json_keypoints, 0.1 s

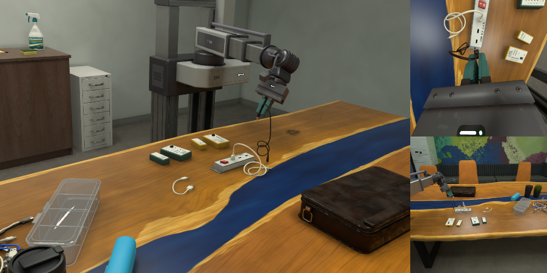R 611 -263 176, -6 -47 -88, -92 -33 24, 6. Base. Camera 1457 -1308 545, -69 64 -33, 67 74 6
{"arm": {"points": [618.0, -207.3, 282.3, 622.4, -258.9, 173.3, 599.0, -267.3, 179.3]}, "base": [0.0, 0.0, 0.000]}

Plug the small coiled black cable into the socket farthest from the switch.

{"arm": {"points": [628.8, -228.1, 280.3, 637.1, -277.7, 170.8, 617.2, -280.1, 172.3]}, "base": [0.0, -0.1, 0.000]}
